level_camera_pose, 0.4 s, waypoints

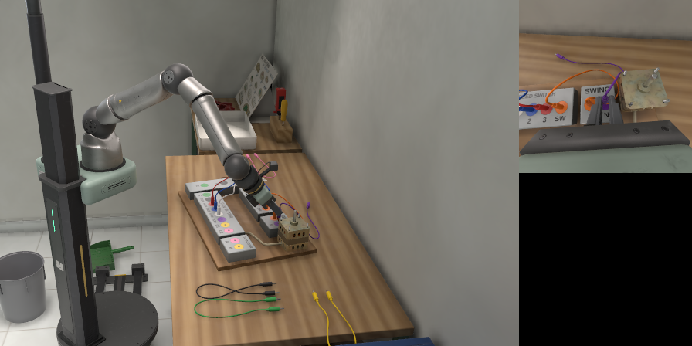R 99 842 1485, 60 77 23, 36 0 -93, 11. Base. Camera 1805, 2 43 90, 100 -5 0
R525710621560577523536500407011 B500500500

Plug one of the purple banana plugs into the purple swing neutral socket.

R525713621560577523536500407000
